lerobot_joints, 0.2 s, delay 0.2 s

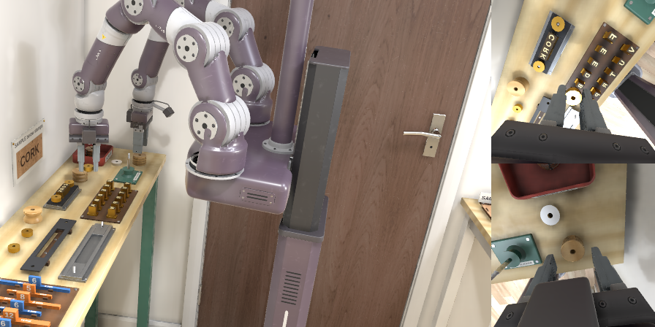R joints 16 28 36 96 0 19 -23, 410 -286 882, 2 0 -100, 13 -99 0, 59. L joints -20 23 30 95 0 31 137, 420 58 944, 0 0 -100, -89 -46 0, 25. Torso joints 747. Base. Camera -162 1267 1529, 13 -92 -38, -97 -19 12
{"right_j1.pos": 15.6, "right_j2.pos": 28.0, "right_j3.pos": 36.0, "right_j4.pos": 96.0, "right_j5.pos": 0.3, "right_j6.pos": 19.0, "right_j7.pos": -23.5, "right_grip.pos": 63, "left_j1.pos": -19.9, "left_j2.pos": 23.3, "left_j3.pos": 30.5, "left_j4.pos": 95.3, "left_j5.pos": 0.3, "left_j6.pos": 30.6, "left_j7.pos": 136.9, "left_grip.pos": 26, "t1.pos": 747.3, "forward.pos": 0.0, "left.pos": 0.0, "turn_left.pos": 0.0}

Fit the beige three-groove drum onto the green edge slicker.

{"right_j1.pos": 15.5, "right_j2.pos": 30.3, "right_j3.pos": 36.5, "right_j4.pos": 94.7, "right_j5.pos": 0.0, "right_j6.pos": 17.7, "right_j7.pos": -23.1, "right_grip.pos": 63, "left_j1.pos": -19.9, "left_j2.pos": 23.3, "left_j3.pos": 30.4, "left_j4.pos": 95.3, "left_j5.pos": 0.3, "left_j6.pos": 30.6, "left_j7.pos": 136.9, "left_grip.pos": 0, "t1.pos": 747.3, "forward.pos": 0.2, "left.pos": -0.2, "turn_left.pos": 0.0}
